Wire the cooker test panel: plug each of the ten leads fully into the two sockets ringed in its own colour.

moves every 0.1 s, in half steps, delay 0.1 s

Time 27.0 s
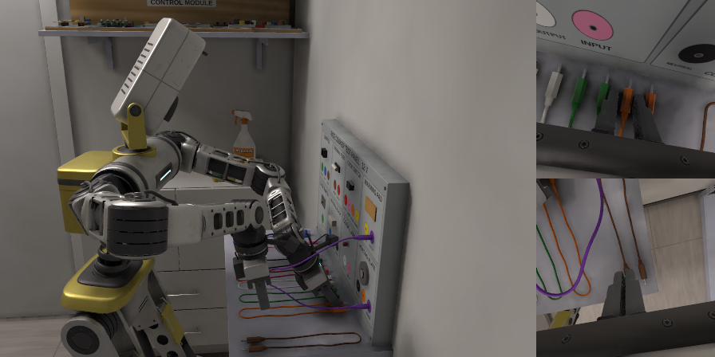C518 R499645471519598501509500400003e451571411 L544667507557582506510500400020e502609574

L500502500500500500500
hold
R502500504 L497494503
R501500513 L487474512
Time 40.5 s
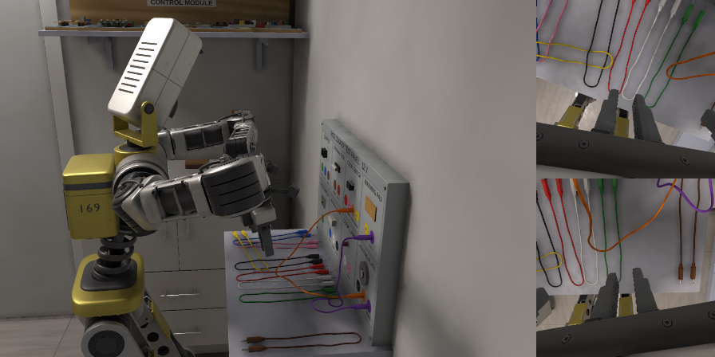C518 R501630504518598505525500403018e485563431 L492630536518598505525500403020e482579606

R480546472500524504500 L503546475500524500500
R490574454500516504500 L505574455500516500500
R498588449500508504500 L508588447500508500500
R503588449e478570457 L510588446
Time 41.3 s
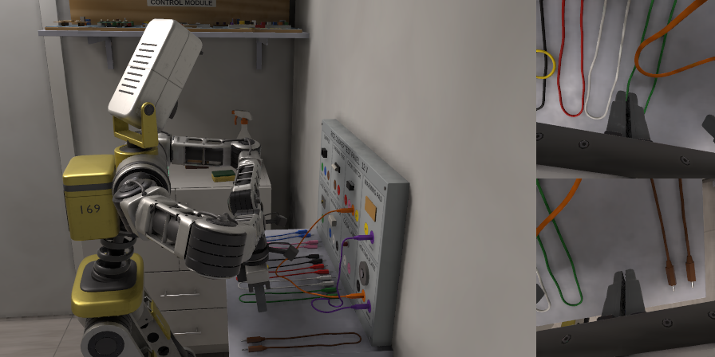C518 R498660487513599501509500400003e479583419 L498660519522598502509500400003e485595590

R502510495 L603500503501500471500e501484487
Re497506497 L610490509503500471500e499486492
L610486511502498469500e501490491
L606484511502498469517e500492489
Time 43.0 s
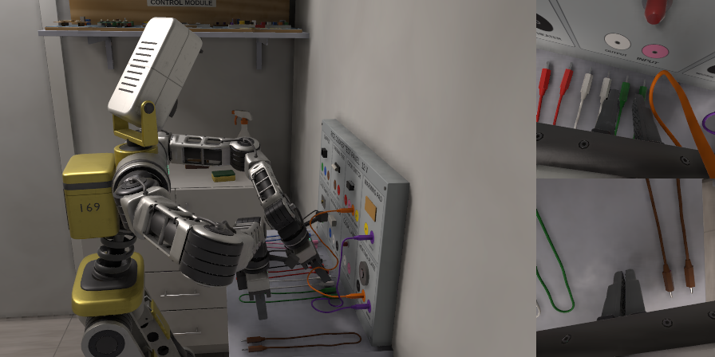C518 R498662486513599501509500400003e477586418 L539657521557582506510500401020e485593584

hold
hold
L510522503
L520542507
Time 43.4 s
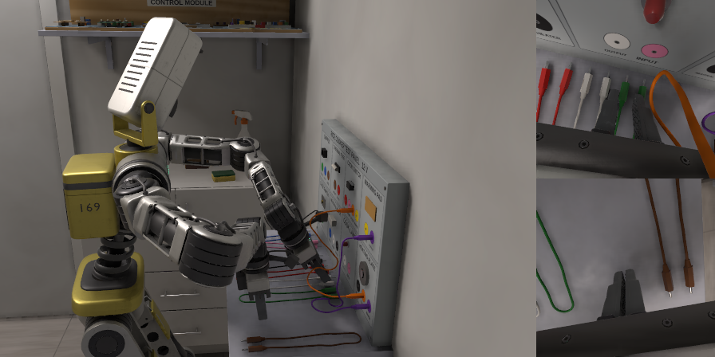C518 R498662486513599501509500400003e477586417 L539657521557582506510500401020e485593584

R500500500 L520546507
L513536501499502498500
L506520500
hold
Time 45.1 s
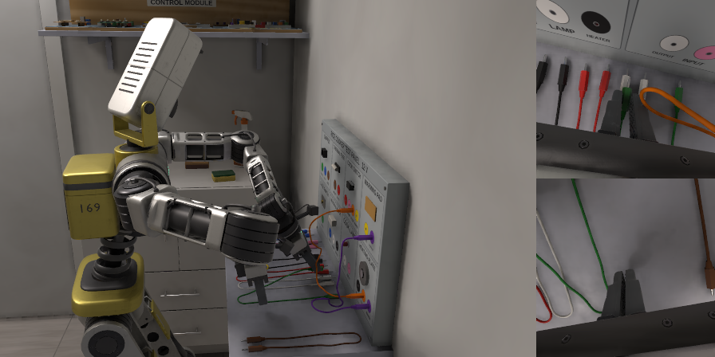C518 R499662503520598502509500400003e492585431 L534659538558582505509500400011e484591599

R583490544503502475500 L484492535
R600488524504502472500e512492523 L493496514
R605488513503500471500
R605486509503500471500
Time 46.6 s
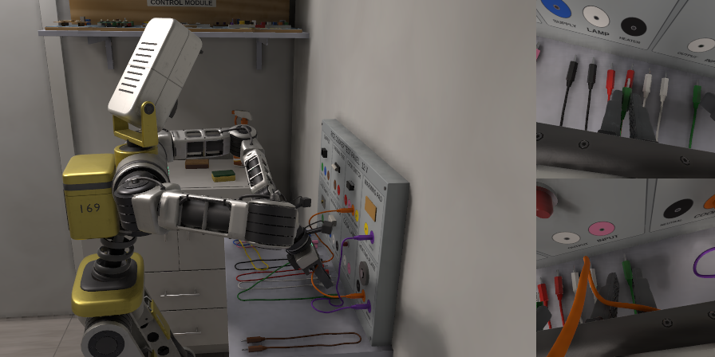C518 R540657514557582505508500400020e501585445 L531657545557582505510500400011e482589608

R521544498499498498500
R519548499
R513538499
R507520501e504504509
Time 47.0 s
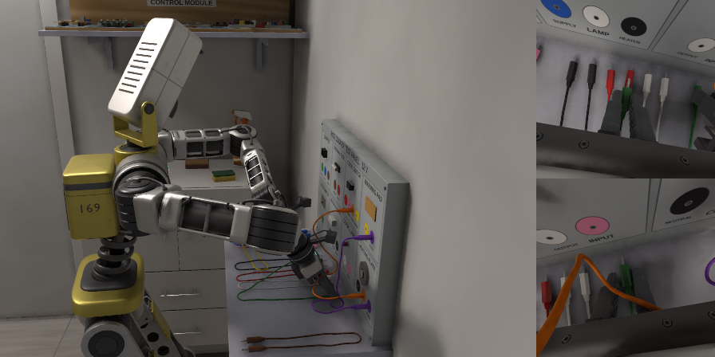C518 R543664514557582505509500400020e502589446 L531657545557582505510500400011e482589608

hold
R500502500
hold
R500502500501500502481
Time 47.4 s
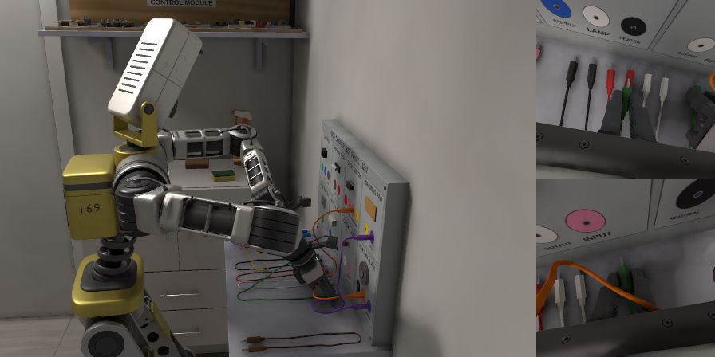C518 R543667514558582505509500400020e502589447 L531657545557582505510500400011e482589608

hold
hold
hold
R487494499 L497500499501500502500
R462478498500500504500 L491498499500500504500
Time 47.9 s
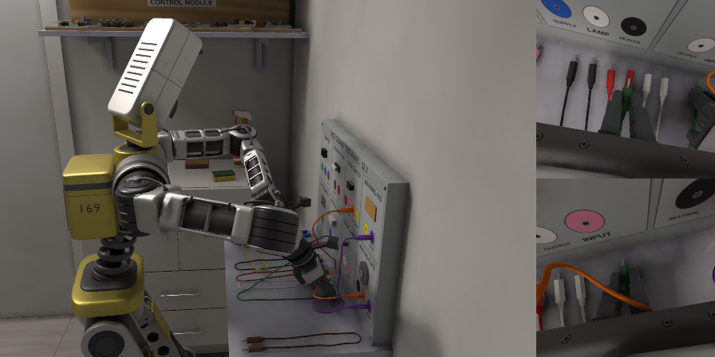C518 R543667514557582505509500400012e502589447 L531657545557582505510500400011e482589608

R435466494498500512500 L466494497498500512500
R410468491496500521500 L433490495498500520500
R395472491497500529500 L413486493498500527500
R389474492497500534500 L404482492498500531500
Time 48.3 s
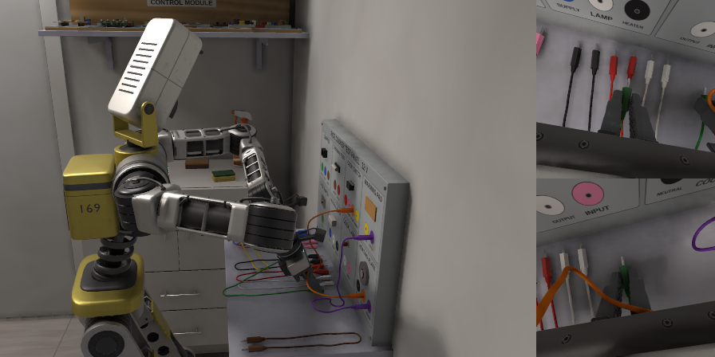C518 R530661512550587504509500400012e500585444 L523656544550586504509500400011e482588610

R387474492497500536500e492476490 L399482492498500533500e496478510
R389472492497500536500e493476492 L399482492498500531500e496478506
R404458492498500531500e489474489 L413470493496500528500e497482508
R429438495500500526500e484468483 L438450495496500521500
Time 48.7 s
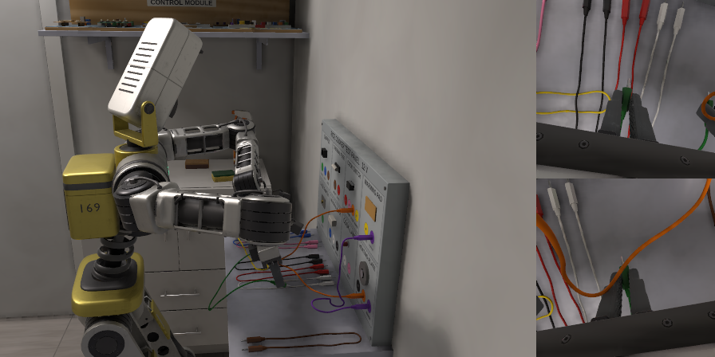C518 R506655511527596503509500400012e498580441 L502652542529596502509500400011e481585612

R463426511504500516500e487464490 L471436510493500509500
R496430538510502503500e500466511 L505432533492500497500
R517446567514502492500e515472537 L532438556490498487500
R526466589516502487500e528480558 L546448576490496480500
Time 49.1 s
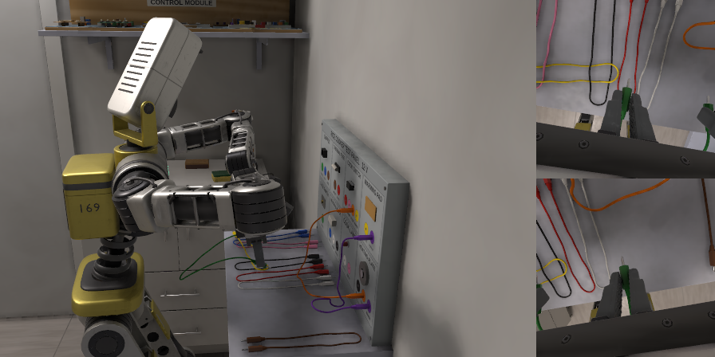C518 R497641514516598506509505400012e496573440 L494639545522597498509496401011e478579618

R530476600517504484500e532484573 L550454585489496479500
R532480604518504482500e529488577 L551456587488496477500
R531480602518504482500e525492576 L551456587490496476500
R531480602518502482500e520494574 L551454587490496476500
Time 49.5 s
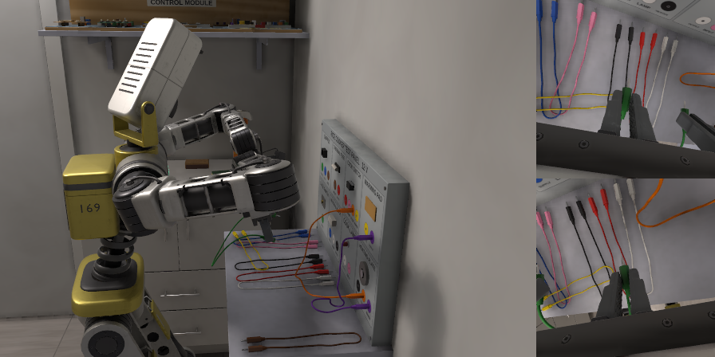C518 R503634534527595517507516402012e502569455 L505628563537592490510485402011e464577637

R533482601518502482500e516498576 L551456587489498479500
R535486602520504481500e513506575 L551456587489496479500
R540498603519504483500e511512573 L550460581488496481500
R545514598518504486500 L547466572488498486500
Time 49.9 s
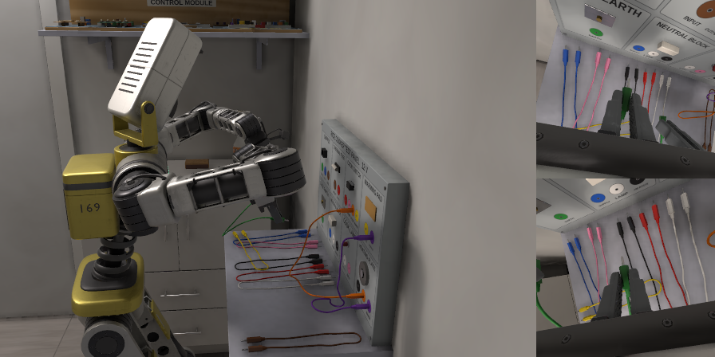C518 R510630557540587529508529404012e506569472 L516618582553584484510476403011e448579651

R551530594519504488500 L541474563487498490500
R555544586518504491500 L535480553489498494500
R556552579516502491500 L533484545488500496500
R557556576514502492500 L532486541488500498500
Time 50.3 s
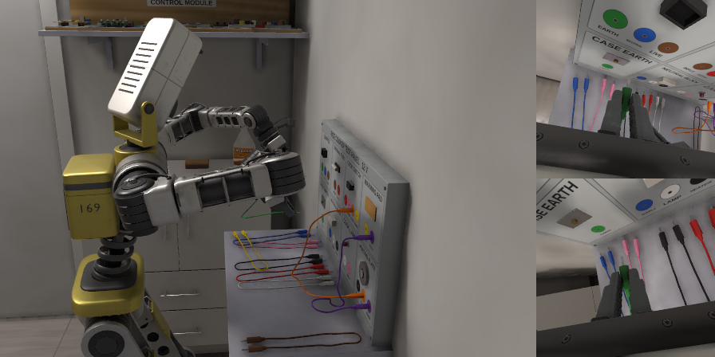C518 R521636578549579538507540409012e508577488 L525612596559577477509466406011e439582656

R552552569515502494500 L529488538491500499500
R542542556511502495500 L522488532491500499500
R528528536507502497500 L515492520
R513514516 L506498508
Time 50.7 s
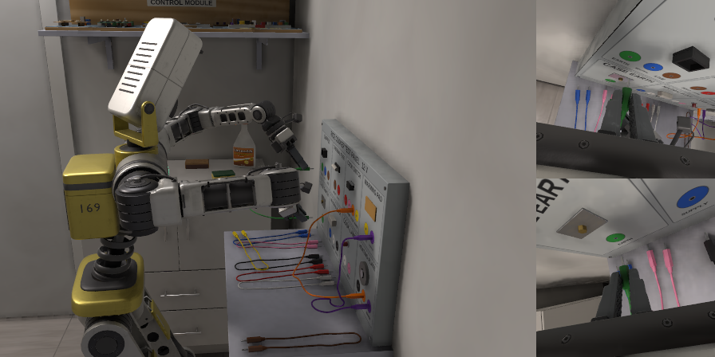C518 R531647593552572545508549413012e507588499 L531609604560575471508459409011e438584657

hold
hold
L500500500
hold
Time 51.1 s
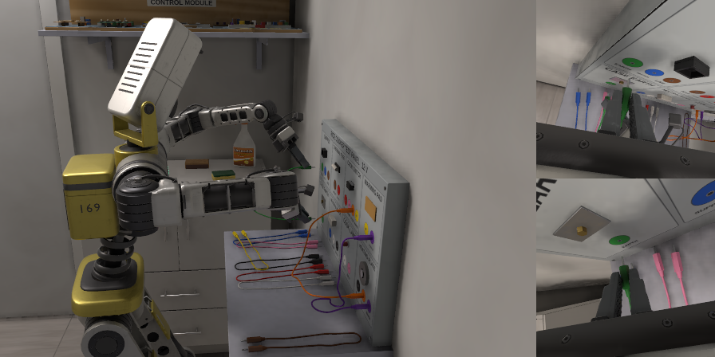C518 R533649595553571546508550414012e506590501 L532609605560574471508458410011e438584657

hold
R519500499 L520500502
R538500497501500497500 L539500506
R539500499 L541500505
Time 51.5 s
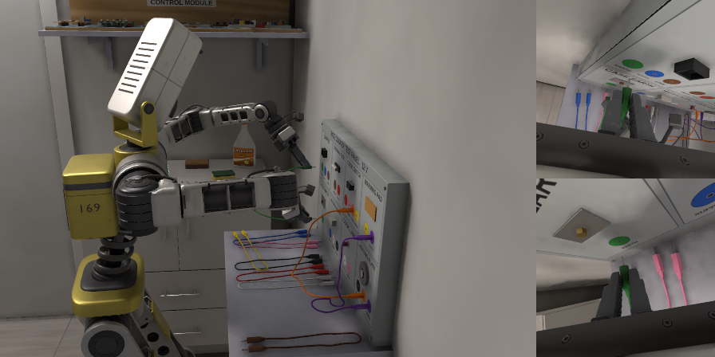C518 R534648595553571546508550414012e506590501 L533609606560574471508458410011e439584656

R529500501 L529498503
R527498502 L526498505499498498500
R532500500 L528498506
R534500499 L533498506e516494491
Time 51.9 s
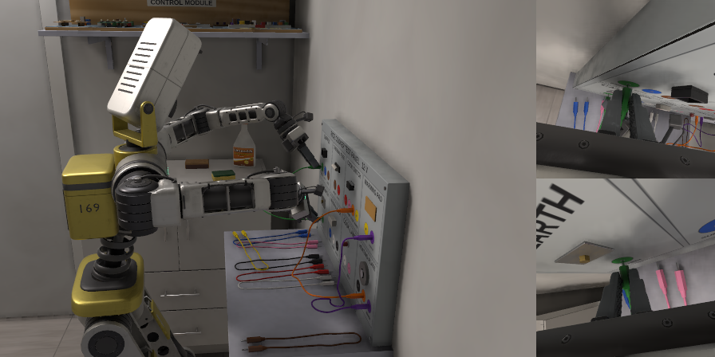C518 R540649595553571547508550414012e506590501 L540609606559575470508458410011e444584654

R539498501 L537498506e518494491
R535500501 L533500508e512496493
R532500498 L533500506
R525500498 L526500506
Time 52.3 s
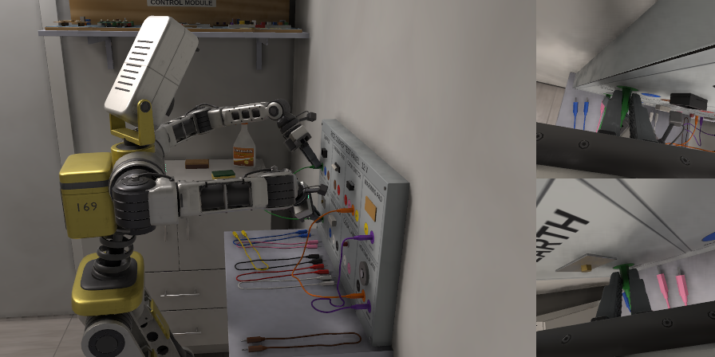C518 R542648596552572546508550414012e506590501 L541609606557576470508458410011e447583652

R516500498 L519500505
R509500496 L510500504
R503500497 L504500505
R503500497 L503500503
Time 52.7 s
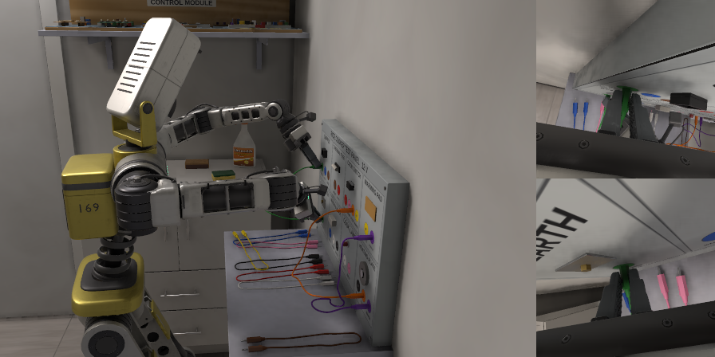C518 R542648596553571547509550414012e506590501 L541609606558576470508458410011e446583653

R503500497
hold
hold
L500500500500500500500
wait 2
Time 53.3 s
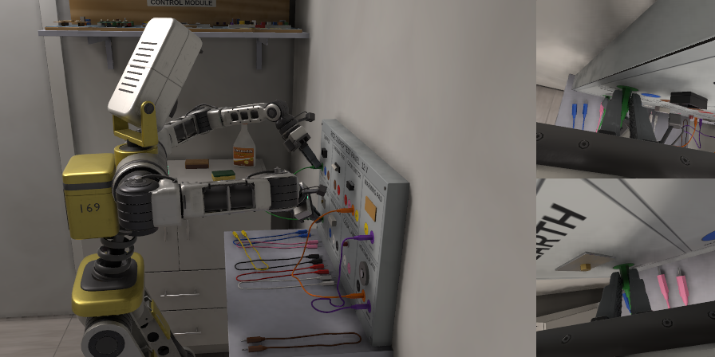C518 R542649596553571547509550414012e506590501 L541609606559575470508458410011e445583653

hold
R500500496498502501510 L500500500500500500510
R500500496498502501509 L500500500500500500509
hold
hold
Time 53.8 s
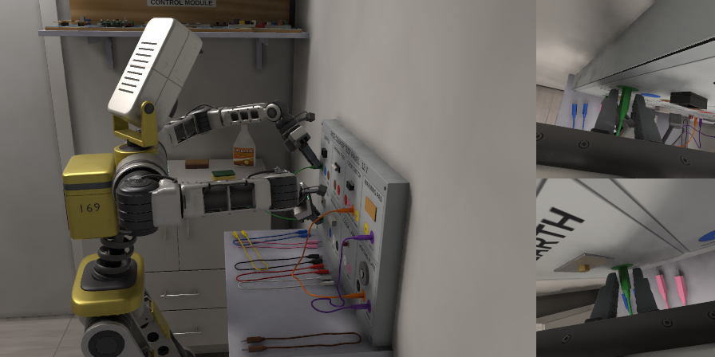C518 R542649595553571546508550414021e506590501 L541609606559575470508458410020e445583653

R492494497 L491494504
R471478486 L470476510
R444466475497498503500 L445464514503500501500
R418470473491494510500 L416470511507502506500
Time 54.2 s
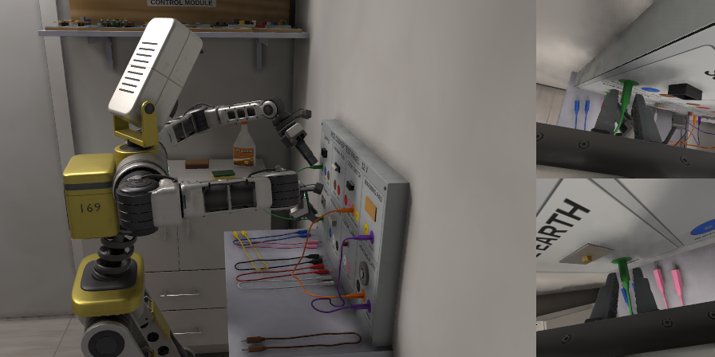C518 R538645593553571546508549413021e507589499 L537606608560575471508458410020e442583654

R401484476486492519500 L396480506509504511500
R392494479481490523500 L390492502511504517500
R388498481480490525500 L387498499514506518500
R387502482478488526500 L386502497514506518500e444494512
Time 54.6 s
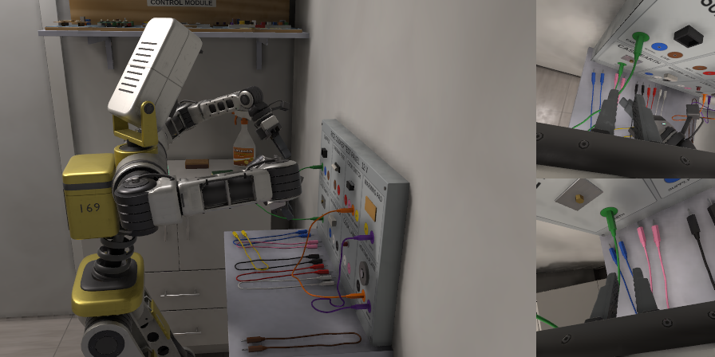C518 R516642588540582540507541409021e507582496 L514602609552582475509466407020e430581659

R388504485479484524500 L388504496514506518500e449492508
R388506490481472517500 L396510495515506520500
R402510497486462508500 L415516492514504518500
R432514508494454496500 L449522491512502513500
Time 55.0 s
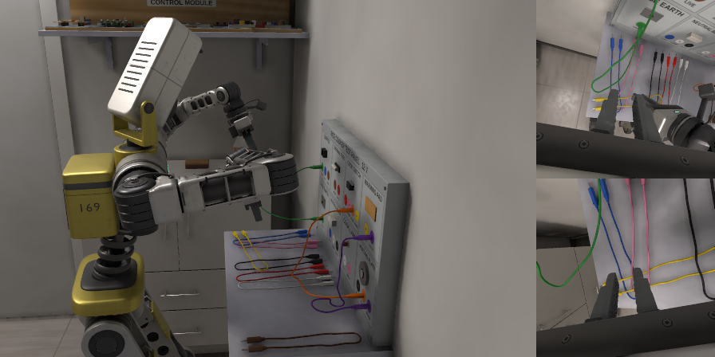C518 R492643585522592533518529406021e506580500 L491604608540590483509477403020e419581661

R459516517504450488500 L480526489509502507500
R472518520506448482500 L495530489509502505500
R476518521508448482500 L499528487508500503500
R476518521508448482500 L502526488507500501500
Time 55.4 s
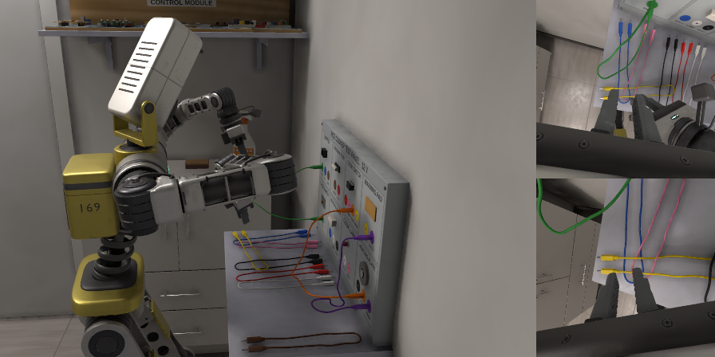C518 R483646588517589541554526420021e505581503 L487609606535593489509485402020e419581661

R477518518506448482500 L502528488507500501500
R475518519506448482500 L502528488507500501500
R475516519506448482500 L500526489507500501500
R475518519506448482500 L500526489507500501500
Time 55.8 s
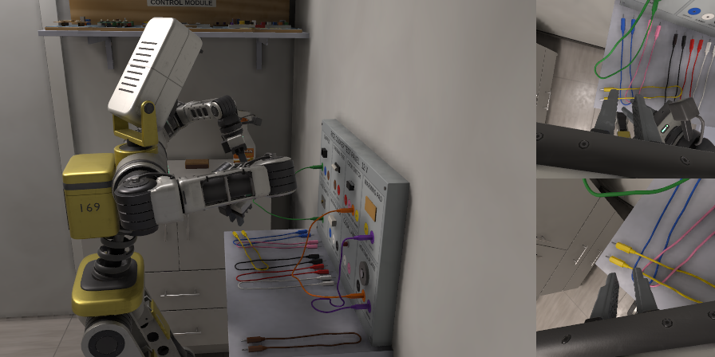C518 R477650593511585551584520449021e505582504 L487615603535594494509490401020e423581660

R475518519506448482500 L502528488508500503500
R473518518504448483500 L502528488506500504500
R477516518504448483500 L504526490507502501500
R485518517504448483500 L511526491507502501500e524496495
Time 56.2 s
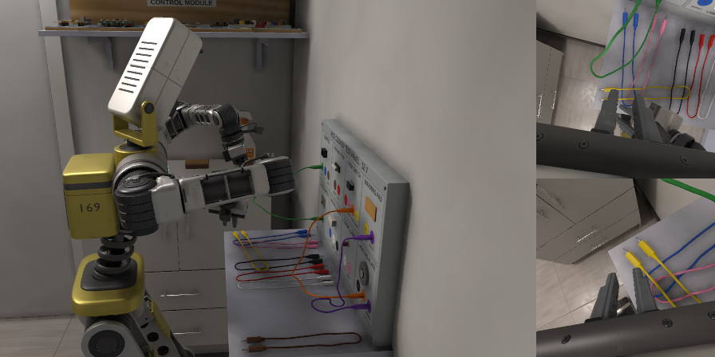C518 R472654597500583556599509487021e504583506 L487621601532595499510496401020e428581659

R504516516503456486500 L526522494505500502500
R531510513501472491500 L547514498
R542504509500486496500 L550508501502500499500
R528500504 L529502501
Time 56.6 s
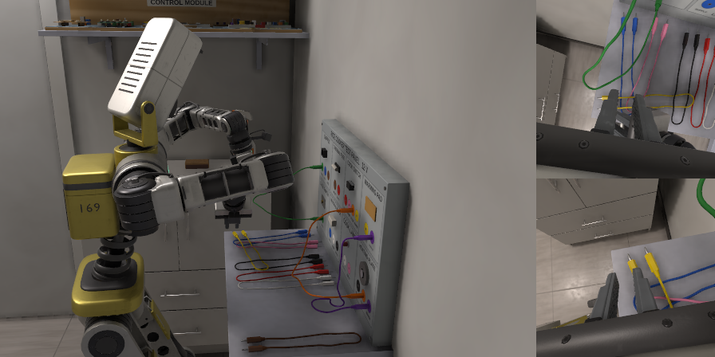C518 R475657600492582557599500514021e503581508 L494625600532595502509499400020e435581657

hold
L500498500500500500500
R500500500
hold
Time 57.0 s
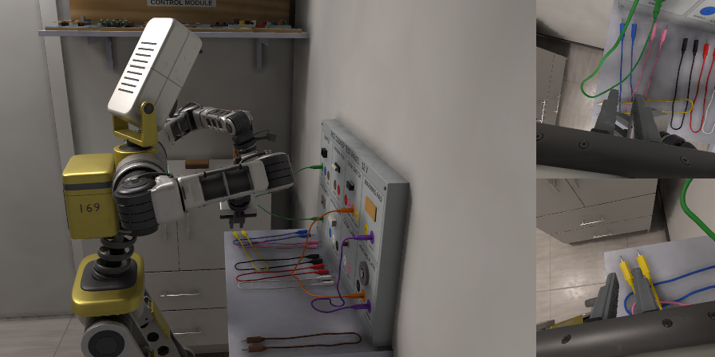C518 R477657600491582557599500515021e503581507 L497625600532595503509500400020e437581656

hold
R499522507
R496542517
R496546517
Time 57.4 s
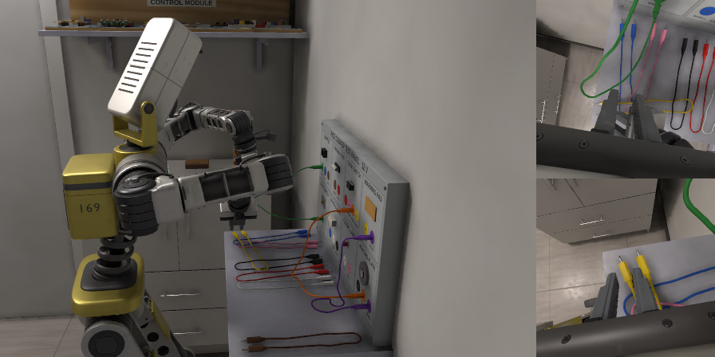C518 R477660601491582557599500515021e503583508 L497625600532595503509500400020e437581656

R498538512500502500500
R498522505
hold
hold
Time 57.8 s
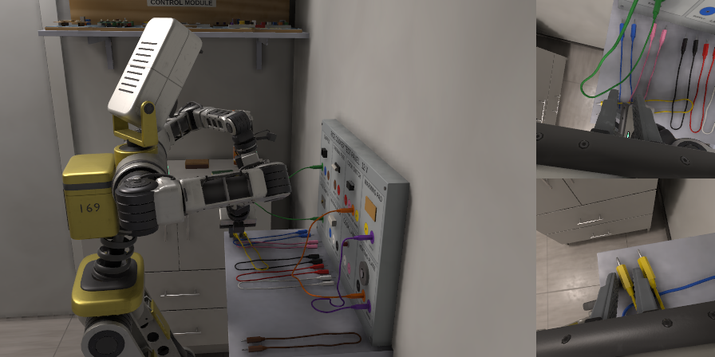C518 R476667603492582557599500515021e502588512 L497625600532595503509500400020e437581656

hold
R500504500500500500480
hold
hold
hold
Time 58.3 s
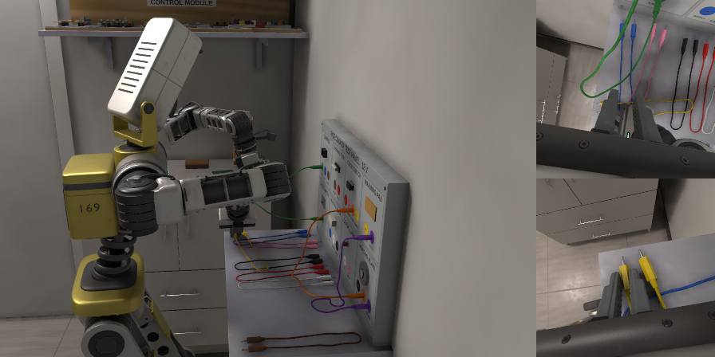C518 R476667603491582557599500515012e502589512 L497625600532595503509500400020e437581656

R505488496499502498500
R510462487499506498500 L499500503
R518430480503514501500e510448468 L497498503
R525410470507524501500 L495496504
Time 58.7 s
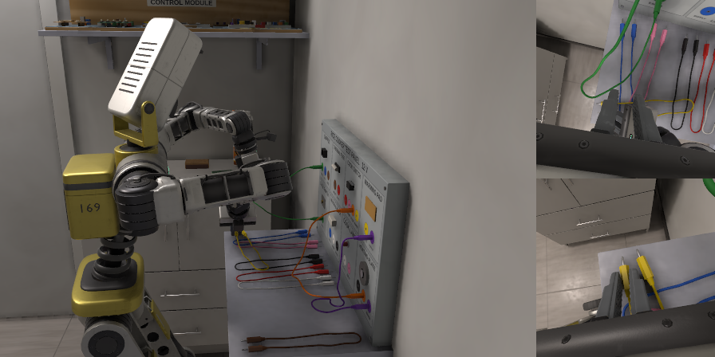C518 R477663602493582557599499513012e502586510 L497625600532595503509500400020e437581657

R530402468508532499500 L494494507
R532400467506536500500 L495494509500502500500
R532400467506538500500 L495494509
R532400467508536499500 L494496507
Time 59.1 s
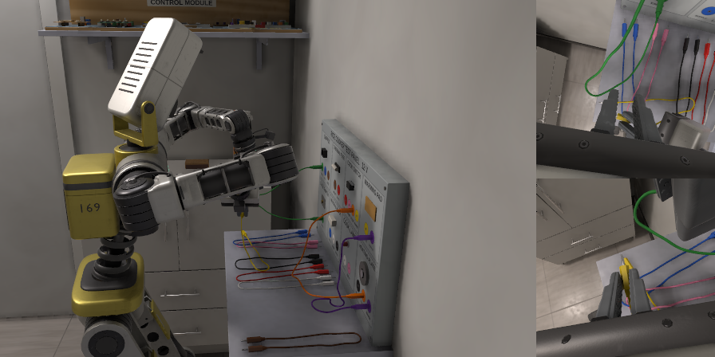C518 R483642595506579561600499490012e505573499 L495624601532595503509500400020e435581657

R535400469508536499500 L496496506
R535400470507536497500 L496496506
R534398471507536497500
R532398474507536497500e473438472 L499498503500502500500
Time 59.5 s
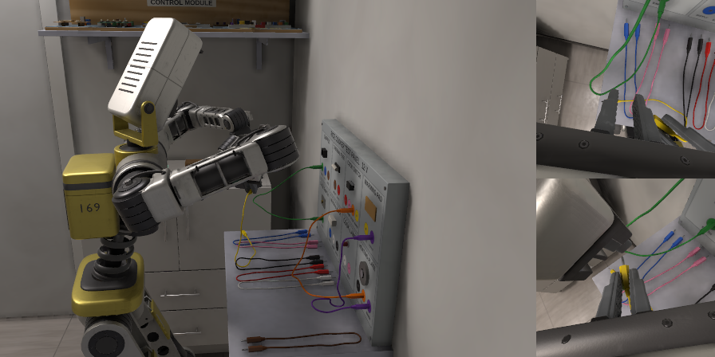C518 R491620588525575562593500463012e503561489 L494623603532595502508500400020e433581658

R533398476507536495500
R534396477507538495500 L500500500
R534396477505538496500 L499502498
R533394480504536494500 L500502496
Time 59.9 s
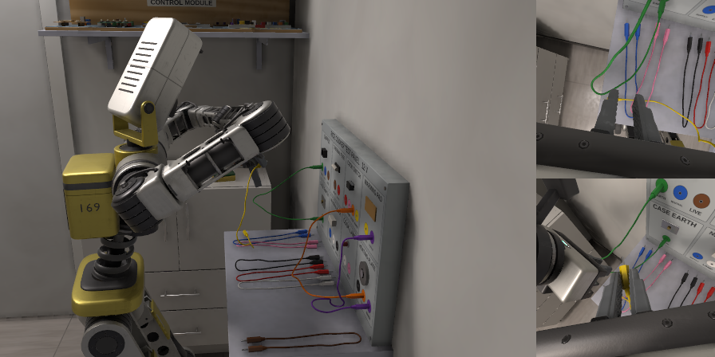C518 R498597583543570556579500439012e497548484 L494623603532595502507500400020e433581658

R532394483506536493500 L502504495500498500500
R532396483506536493500 L503504497
R534396482504536494500 L503504497
R534394484504534494500 L505502496
